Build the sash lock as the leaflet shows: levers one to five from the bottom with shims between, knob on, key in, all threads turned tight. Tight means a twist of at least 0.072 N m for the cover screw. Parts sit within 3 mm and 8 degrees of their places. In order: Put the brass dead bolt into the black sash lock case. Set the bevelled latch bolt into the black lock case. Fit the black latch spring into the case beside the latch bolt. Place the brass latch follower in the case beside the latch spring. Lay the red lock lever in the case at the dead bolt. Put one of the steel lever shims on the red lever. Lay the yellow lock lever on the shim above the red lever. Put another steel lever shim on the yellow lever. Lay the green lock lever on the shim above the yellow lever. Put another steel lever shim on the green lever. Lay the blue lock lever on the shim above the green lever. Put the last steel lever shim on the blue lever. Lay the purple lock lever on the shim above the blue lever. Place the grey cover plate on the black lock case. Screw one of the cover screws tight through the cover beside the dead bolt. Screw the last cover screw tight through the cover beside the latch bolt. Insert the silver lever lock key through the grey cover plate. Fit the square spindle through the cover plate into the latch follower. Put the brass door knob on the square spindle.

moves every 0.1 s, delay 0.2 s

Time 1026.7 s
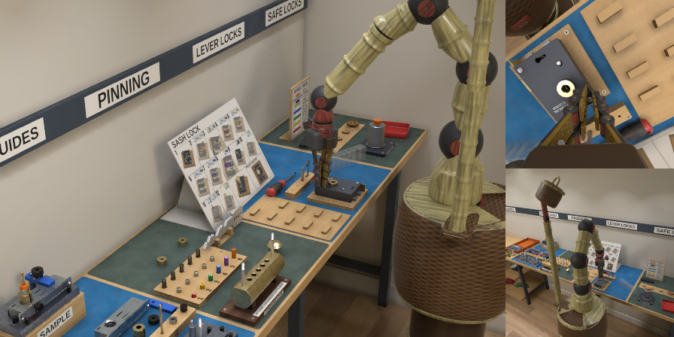C525 R555768792500600500416500447008e623621771

R501499500500504500500
R500498500500524500500
R499498500500547500500
R498498500500559500500
R498498501500562500500
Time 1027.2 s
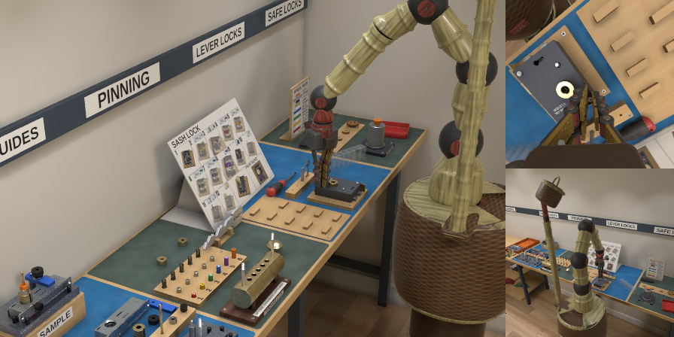C525 R554768791501600500406500466007e622621771

R498498501500562500500
R498498502500563500500
R498498503500563500500
R499498503500562500500
R500498504500562500500
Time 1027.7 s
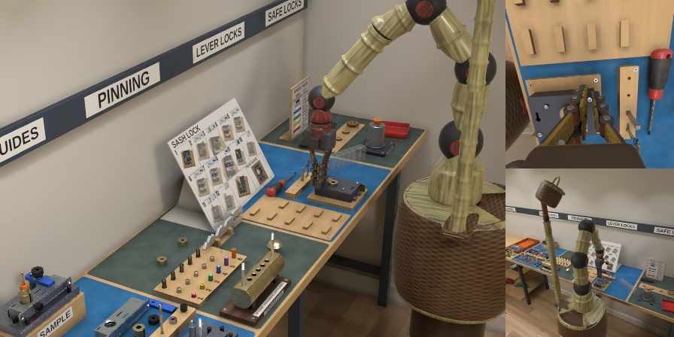C525 R553768792501600500427501568007e621622772

R500498504500562500500
R501498504500563500500
R502498504500563500500
R502498504500562500500
R503498503500562500500
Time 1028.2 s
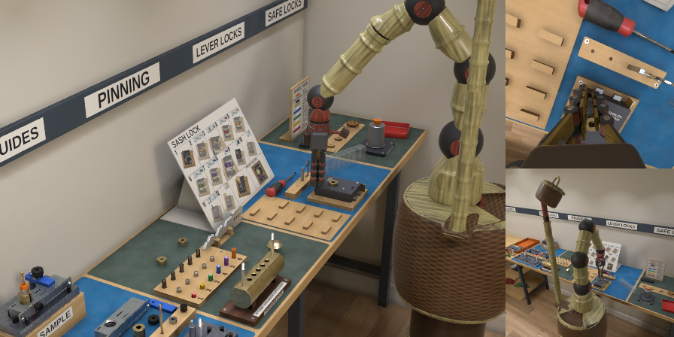C525 R552768793500600500538500592007e621622772

R504498503500562500500
R504498502500563500500
R504498502500563500500
R505498501500563500500
R505498500500563500500
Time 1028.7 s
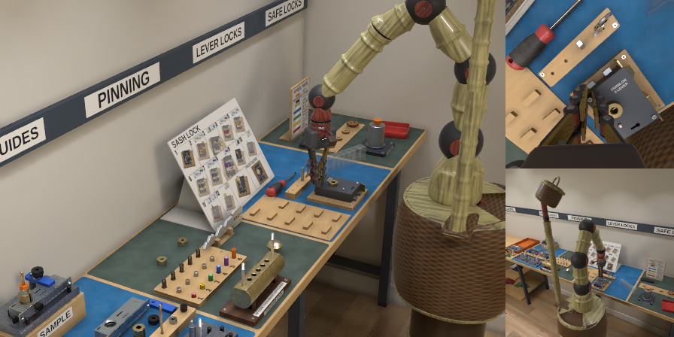C525 R553768794500600500598500519007e622621772

R504498499500559500500
R503498498500538500500
R501498498500516500500
hold
hold
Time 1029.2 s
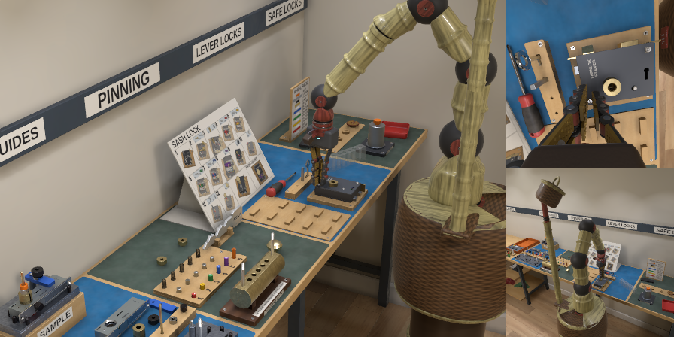C525 R555768795501600501577500436007e623621772

R500498498499519501500
R501498497499538501500
R501498496500549501500
R500498496500547501500
R499498497500530501500
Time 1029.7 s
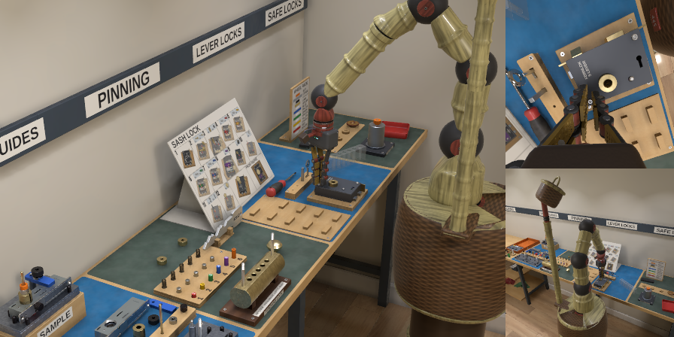C525 R556768794501600500543500410006e623621772

R497498498499512501500
hold
hold
R497498499500499501511
hold
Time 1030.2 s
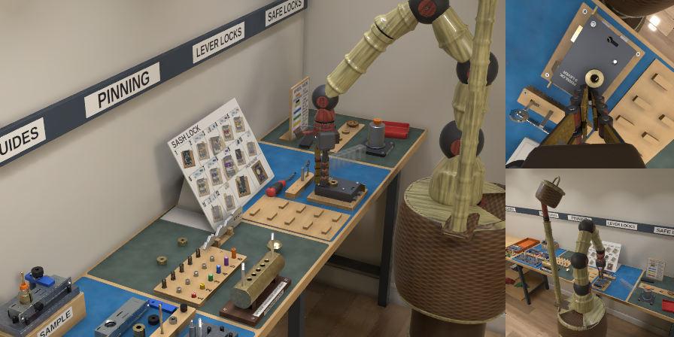C525 R557768794501600500516500401005e623621772

hold
hold
hold
hold
hold
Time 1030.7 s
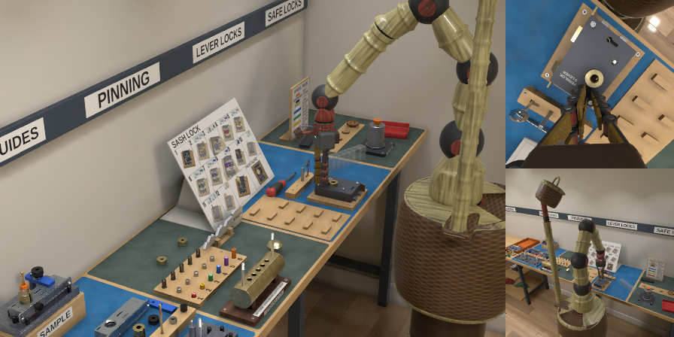C525 R557768793502600500516500401016e623621772

R496493500
R496488499
R496485499
R499485501500497501500
R499479515500487500500
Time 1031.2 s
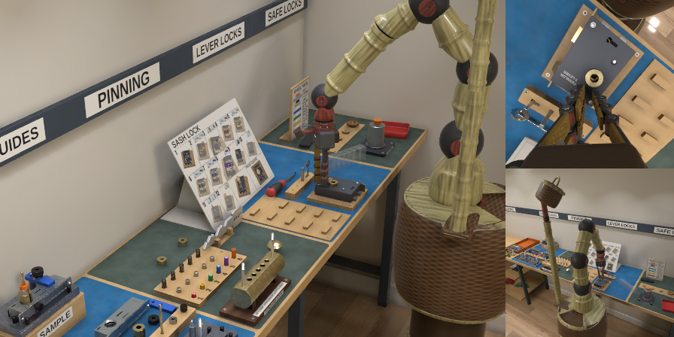C525 R555764793501600500517500401017e625620771

R494471530500475499503
R489473542501463498503
R487480545502457497500
R488486542502459497500
R490489537502465498500
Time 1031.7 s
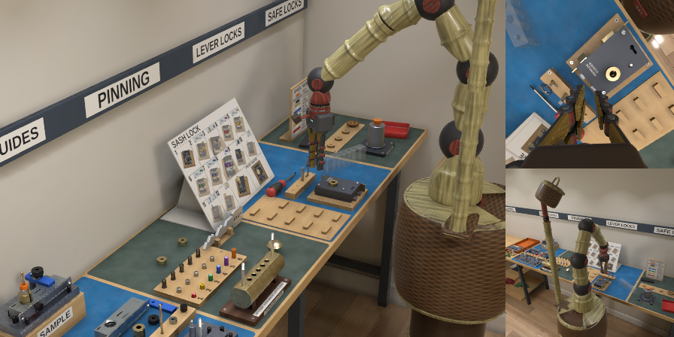C525 R551754808503600502560500420018e625619774

R493497529502473499500
R496505521502480499500
R498511512502489500500
R500514505
R501509501
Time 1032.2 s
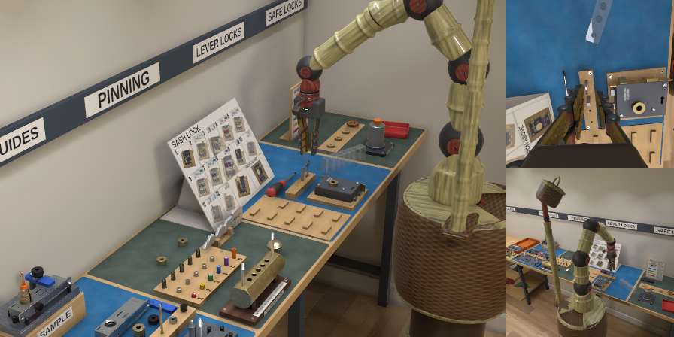C525 R547754822504600506588499453020e619621780

R501503500
hold
hold
R501509500
R500518499500501500500
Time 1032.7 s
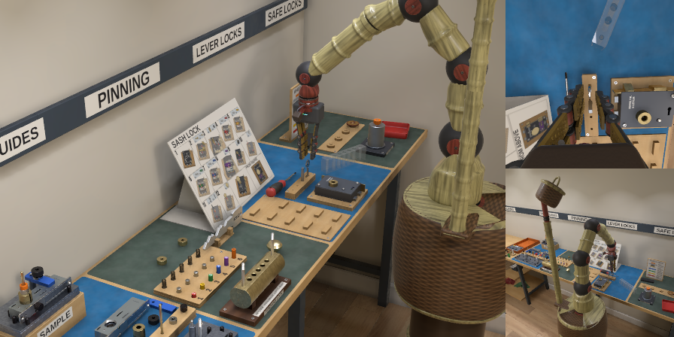C525 R547757822503600506588500453020e618622780

R500520499
R500512500
R502505500
hold
hold
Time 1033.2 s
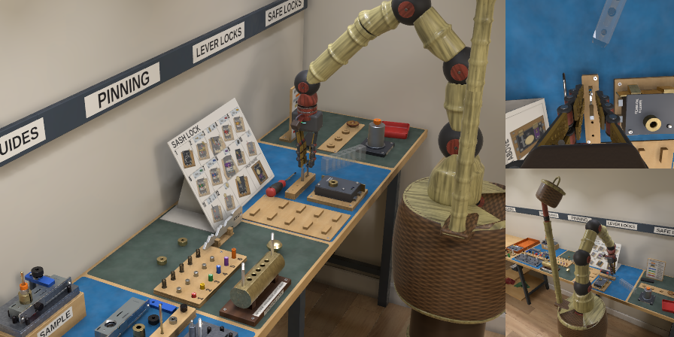C525 R546764821504600506588500452020e614625782

R501499501500500500480
hold
hold
hold
hold
